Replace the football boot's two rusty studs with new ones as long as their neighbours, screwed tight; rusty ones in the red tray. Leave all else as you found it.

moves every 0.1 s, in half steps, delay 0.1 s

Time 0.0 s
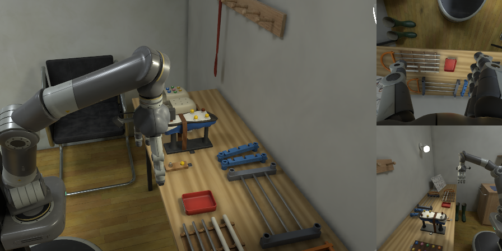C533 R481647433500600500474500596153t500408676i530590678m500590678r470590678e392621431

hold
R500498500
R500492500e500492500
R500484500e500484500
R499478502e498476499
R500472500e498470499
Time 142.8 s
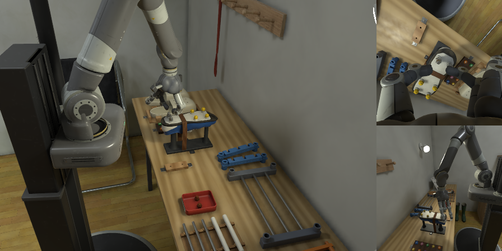C533 R488679555500600500431500572028t500474658i530618663m500524661r470625657e464536493

Ri500509492
Ri500505496
Rt500499501i500502498
Rt500492508m500507507
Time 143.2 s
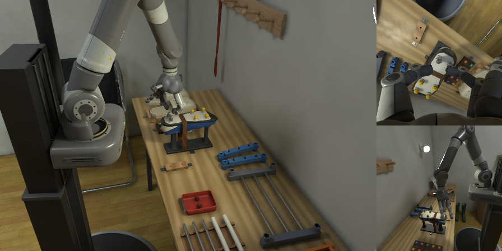C533 R488678555500600500431500572028t500474658i530624658m500524661r470624657e464536493

Rt500473518m500528517
Rt500449520m500551519
Rt500444511m500557510
Rt500459502
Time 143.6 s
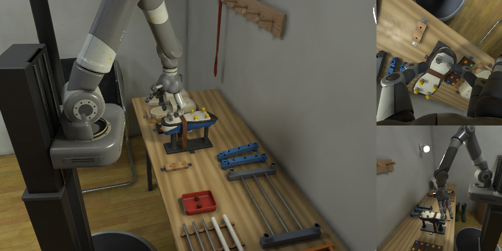C533 R488678555500600500431500572074t500452675i530625657m500549677r470624657e464536493

Rt500478497m500520497
Rt500488497
hold
R500498500t500502500m500496500
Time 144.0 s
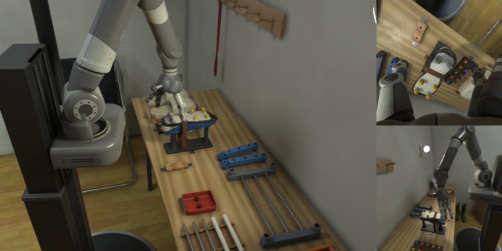C533 R488678555500600500431500572153t500410676i530625657m500590678r470624657e464536493

R500490500500498500500t500511500m500488500
R500484500500492500500
R500484500502480501500t500510499m500489499
R501486498500466500500t500508499m500489499
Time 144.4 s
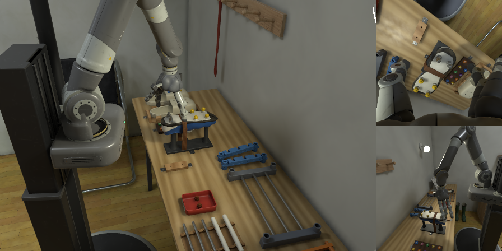C533 R488677555500600500429500570139t500417677i530625657m500579679r470624657e463536492

R501490498500454500500t500507500m500489500
R500496500500446500500t500506500m500488500
R500500500500442500500t500507499m500487500
R500500500500442500500t500507499m500488500
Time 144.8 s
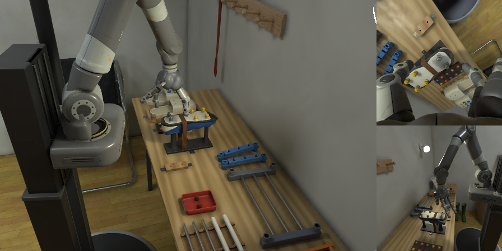C533 R488674554500600500410500543118t500425676i530625657m500567678r470624657e464535489

R501500498500442500500t500508499m500488500
R501502498500442500500t500508500m500488500
R500504500500442500500t500509500m500488500
R500504500500442500500t500510500m500488500
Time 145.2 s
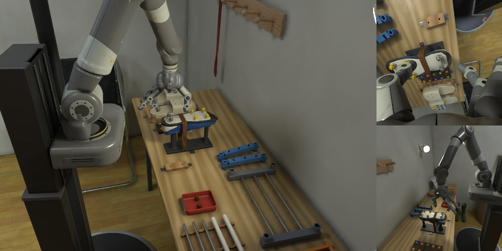C533 R489675554500600500400500492093t500434676i530625657m500551678r470624657e468537486

R500502500500444500500t500510500m500488500
R501502498500444500500t500510500m500488500
R500504500500442500500t500510500m500488500
R500504500500442500500t500511500m500488500
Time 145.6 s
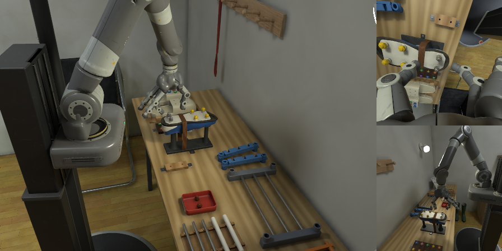C533 R489675554500600500411500455072t500444676i530625657m500539678r470624657e471538485

R502504501500442500500t500512500m500489500
R500506500500442500500t500512500m500495500
R501506498500448500500t500512500m500496500
R501506498500454500500t500512500e525516488
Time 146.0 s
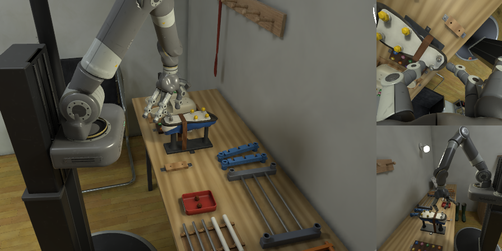C533 R489676554500600500440500420047t500456676i530625657m500526678r470624657e475541483

R498508499500462500500t500512500e549532474
R500510500500472500500t500508500e565546463
R503508499500482500500t500504499i500498502m500492498r500498502e555542470
R502508501500490500500t500503500i500499500m500499500r500501500e533528484
